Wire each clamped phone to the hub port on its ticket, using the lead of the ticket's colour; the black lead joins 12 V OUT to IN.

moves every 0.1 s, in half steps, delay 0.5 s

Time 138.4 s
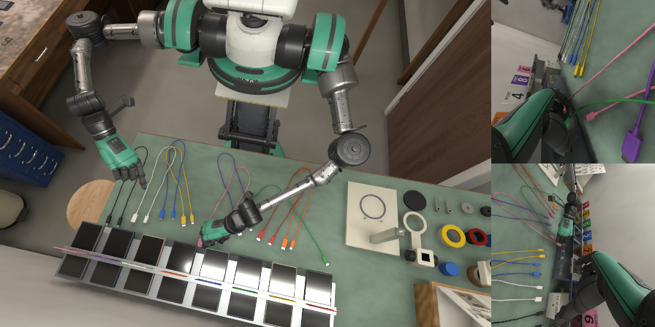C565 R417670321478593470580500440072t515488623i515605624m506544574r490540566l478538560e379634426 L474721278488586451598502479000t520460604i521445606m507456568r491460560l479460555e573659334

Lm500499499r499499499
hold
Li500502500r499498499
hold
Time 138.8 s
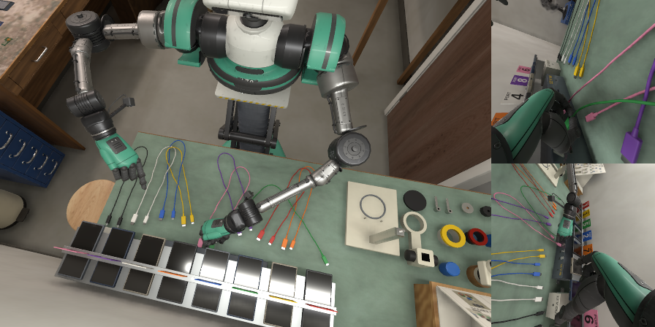C565 R417670321478593470580500440072t515488623i515605624m506544574r490540566l478538560e379634426 L474721279488586451598502479000t519460604i519446606m507456565r490460558l478459552e573659334

hold
hold
Lt499498500i500501500
Lm500500501
hold
Lt499497500i500502500
Lt499496500i500503500
Li500504499
Lm500500499
Li500503499
hold
Lt499497500
Li500502500
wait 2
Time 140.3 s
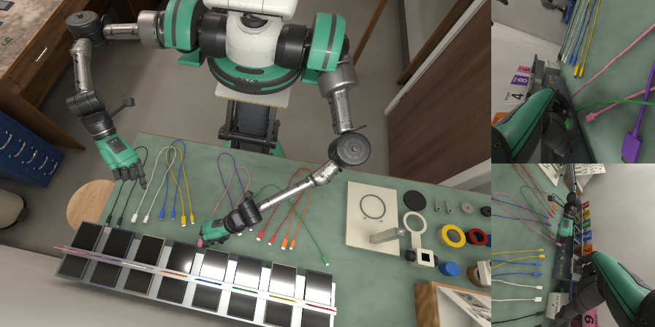C565 R417670321478593470580500440072t515488623i515605624m506544574r490540566l478538560e379634426 L474721279488586451598502479000t519461604i519446606m507455563r490457556l478458551e573659334

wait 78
R499504494i500498501 L501494475
R494510491500498502500t500506502i500490502 L502494481t499499500i499500500m500501501r500500501l500500501
R489520488500496502500t500511501i500489501 L504494489t499505503i499494501m500501505r500500503
R482532482498494502500t500511501i500491501 L505494495t498511503i498489502m500501507r500502508l501502504
R475542479497490505500t500510500i500496500 L504492499t498512503i498488502m500502508r500502505l501503507
R468552476495486507500t500504500i500496500 L505486503t498512503i498489502m499501507r500501503l501502506
R463560473494480510500t500504500i500495500e500506482 L508476507t500505500i499491501r500500502
R456570469492474512500t501523499i501477499m500500498r500501498l501501498 L518464515502498500500t500501499i500498500m500499503l500500502
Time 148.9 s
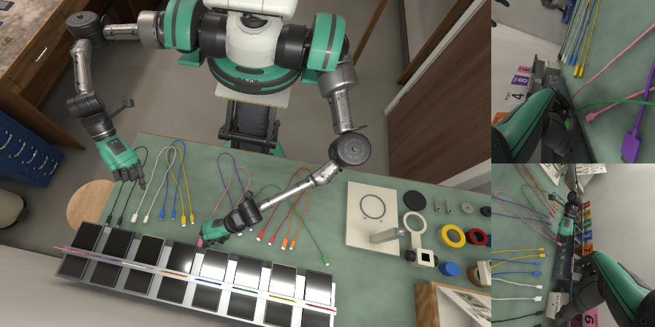C565 R416671321477592470580500440070t515489623i515602625m506544574r490540566l478538560e379635426 L474721279487586450598502479000t519461604i519445606m507455563r490457556l478458551e574659334

R453574465488472513500t500507500i500493500m500500499r500501500l500501499 L528452516502496500500i500501500r500500502
R456578469488472513500t500496500i500505500m500500501r500500501 L551448515502494500500r500500502e555468506
R459572470488474513500m500500501l500500501 L569444513504490499500i500502500
R466566475490478510500 L587444512505486497500r500501501
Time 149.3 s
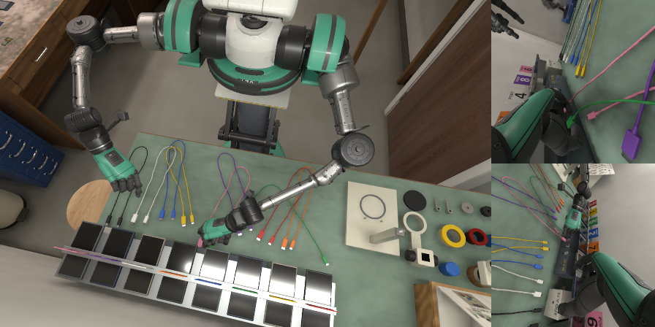C565 R410682315477591465585502448051t515502625i515591625m506544574r490540566l478538560e379637424 L475719279488586450598502480015t517474608i517432608m506457573r490459563l479461558e575658334

R473562481492484508500 L596446509505484497500
R483554487495488505500 L602444506506484499500
R490546494497492505500 L604446508508482498500
R495536497497496503500 L604446508508480498500
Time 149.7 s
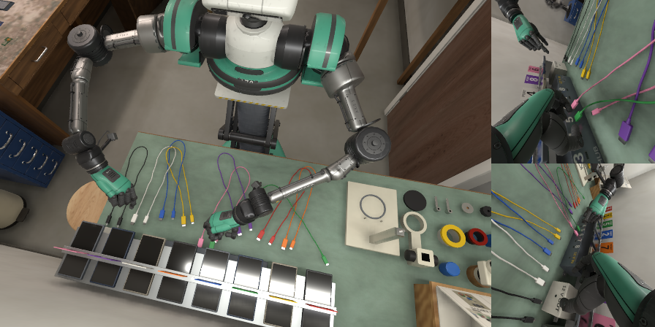C565 R400698308477586454594507466042t515508625i515586626m506544574r490540566l478539559e380640418 L483709283489586450599503484015t517474606i517432608m506456574r490459565l478461560e584653335

R498526498 L604446508508480498500
R498514500500500500500 L604446506508480498500e562462556
L602446506508482498500
L598448507508484498500
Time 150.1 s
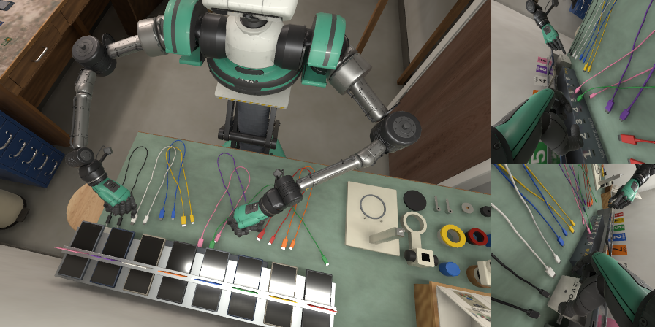C565 R395711304479582447597510477049t515503625i515590626m506544574r490540566l479539560e381646413 L504697285496588453600502495015t517474606i517433608m507456574r490460566l478461560e601646342

L592452506506486499500
L581458505506488499500
L570464503504490499500
L558470503504492499500
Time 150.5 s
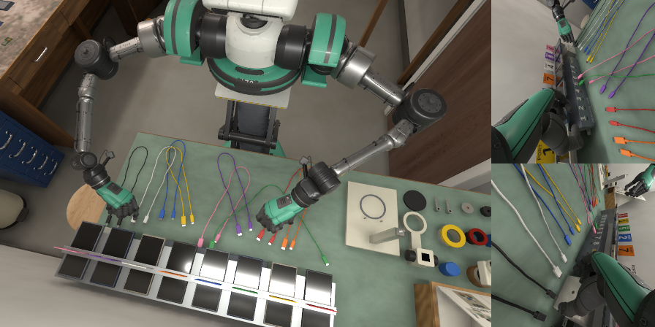C565 R395716303479582446597511478049t515503625i515590626m506544574r490540566l479539560e382648411 L526686287503590457599502510015t517474606i517433608m507456574r490460566l478461560e616639354

L546476502
L533482501502496500500
L523488501
L513492501
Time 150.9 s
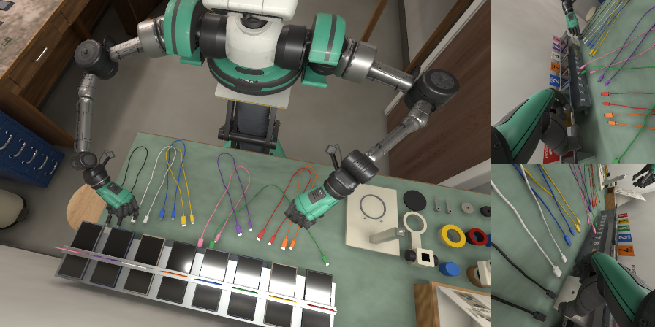C565 R395715303479582446597511478049t515503625i515590626m506544574r490540566l479539560e382648411 L545676289507592461598501520015t517474606i517433608m507456574r490460566l478461560e625635367

hold
hold
hold
R499510504
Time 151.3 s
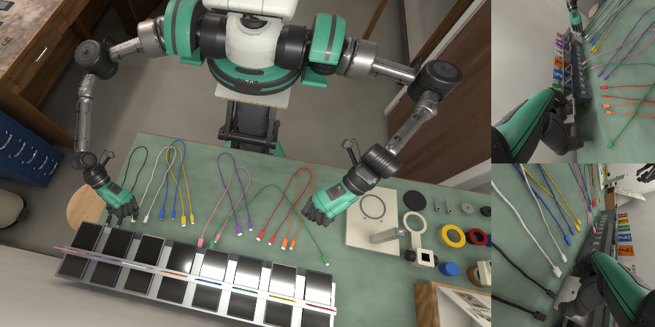C565 R395715303479582446597511478049t515503625i515590626m506544574r490540566l479539560e382648411 L554671290508592463597501524015t517474606i517433608m507456574r490460566l478461560e628633373

R500522508
R499534506
R499540504
R498538502
R500528502 L500500500
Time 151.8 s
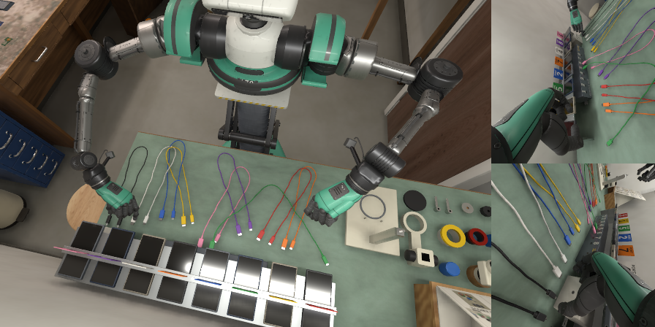C565 R395715303479582446597511478049t515503625i515590626m506544574r490540566l479539560e382648411 L555671290509592463597501524015t517474606i517433608m507456574r490460566l478461560e629633374

R500514500
R502504500i500501500
R508504498
R514504497
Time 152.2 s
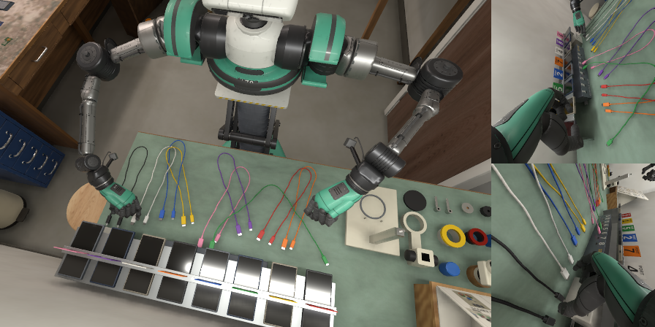C565 R394722305479582446597511478049t515503625i515590626m506544574r490540566l479539560e382650411 L555671290509592463597501524015t517474606i517433608m507456574r490460566l478461560e629633374

R520504496500498500500
R521502495i502503500
R521502495
R520502496i502504499
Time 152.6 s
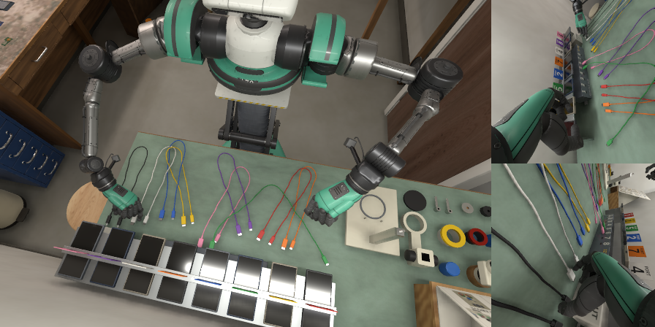C565 R395725305479582446597510478049t515503625i514589626m506544574r490540566l479539560e383652411 L555671290509592463597501524015t517474606i517433608m507456574r490460566l478461560e629633374

R512504497
hold
hold
R502504498500500498500t500500499i501499496
